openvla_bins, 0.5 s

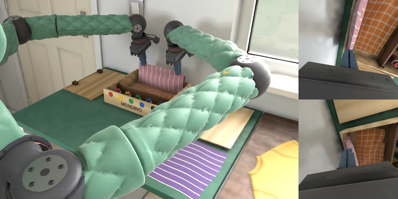R 133 -127 1322, 14 73 66, -53 62 -58, 2. L -27 -181 1414, 14 74 66, -53 62 -58, 2. Base. Camera 671, 0 -87 -50

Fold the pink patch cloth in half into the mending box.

119 146 123 124 126 131 3 119 147 123 124 127 130 10 128 128 128
